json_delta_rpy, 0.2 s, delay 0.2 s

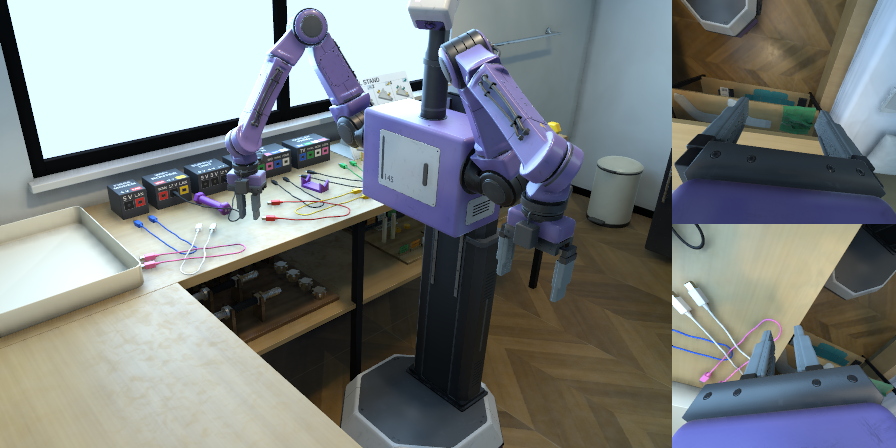R 375 -350 101, -1 1 -100, -62 78 1, 29. L 330 486 277, 0 0 -100, 0 100 0, 94. Base. Camera 1117 931 801, -57 -69 -45, -77 63 0

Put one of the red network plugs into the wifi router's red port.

{"right": {"position": {"x": -22.7, "y": -26.4, "z": -8.9}, "rotation": {"roll": 4.3, "pitch": 1.7, "yaw": -11.3}}}
